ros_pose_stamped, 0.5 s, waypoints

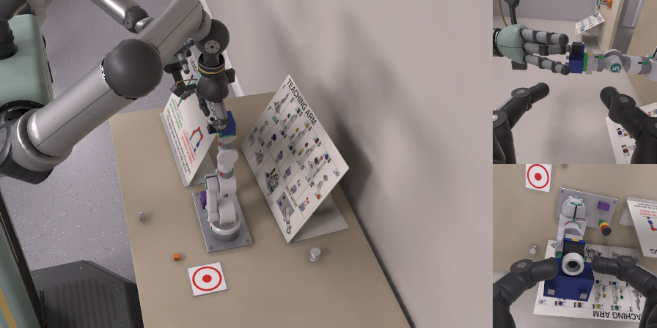R 487 -121 432, -1 -1 -100, -23 97 0, 30, tips 0 -25 129, 23 102 129, 0 23 131, -23 98 133. L 466 62 422, 14 -99 0, 1 0 -100, 52, tips 0 35 145, 23 -103 129, 0 -34 147, -23 -102 129. Base. Camera 214 -1231 1432, 22 67 -71, 96 -29 3
right_pose: {position: {x: 0.4869, y: -0.1205, z: 0.4320}, orientation: {x: 0.117, y: -0.993, z: 0.002, w: 0.007}}
right_gripper: {position: 0.0298}
right_thumb: {thumb_x: 0.0000, thumb_y: -0.0249, thumb_z: 0.1289}
right_index: {index_x: 0.0230, index_y: 0.1018, index_z: 0.1295}
right_middle: {middle_x: 0.0000, middle_y: 0.0226, middle_z: 0.1305}
right_ring: {ring_x: -0.0230, ring_y: 0.0979, ring_z: 0.1333}
left_pose: {position: {x: 0.4662, y: 0.0625, z: 0.4219}, orientation: {x: -0.045, y: 0.706, z: -0.705, w: 0.052}}
left_gripper: {position: 0.0518}
left_thumb: {thumb_x: 0.0000, thumb_y: 0.0355, thumb_z: 0.1447}
left_index: {index_x: 0.0230, index_y: -0.1027, index_z: 0.1291}
left_middle: {middle_x: 0.0000, middle_y: -0.0340, middle_z: 0.1467}
left_ring: {ring_x: -0.0230, ring_y: -0.1025, ring_z: 0.1291}
base: {forward: 0.0000, left: 0.0000, turn_left: 0.000}

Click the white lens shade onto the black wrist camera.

right_pose: {position: {x: 0.4658, y: -0.1434, z: 0.4353}, orientation: {x: 0.239, y: -0.971, z: 0.004, w: 0.008}}
right_gripper: {position: 0.0296}
right_thumb: {thumb_x: 0.0000, thumb_y: -0.0245, thumb_z: 0.1289}
right_index: {index_x: 0.0230, index_y: 0.1019, index_z: 0.1299}
right_middle: {middle_x: 0.0000, middle_y: 0.0228, middle_z: 0.1306}
right_ring: {ring_x: -0.0230, ring_y: 0.1004, ring_z: 0.1309}
left_pose: {position: {x: 0.4656, y: 0.0610, z: 0.4220}, orientation: {x: -0.045, y: 0.706, z: -0.705, w: 0.052}}
left_thumb: {thumb_x: 0.0000, thumb_y: 0.0359, thumb_z: 0.1447}
left_index: {index_x: 0.0230, index_y: -0.1027, index_z: 0.1293}
left_middle: {middle_x: 0.0000, middle_y: -0.0337, middle_z: 0.1460}
left_ring: {ring_x: -0.0230, ring_y: -0.1023, ring_z: 0.1291}
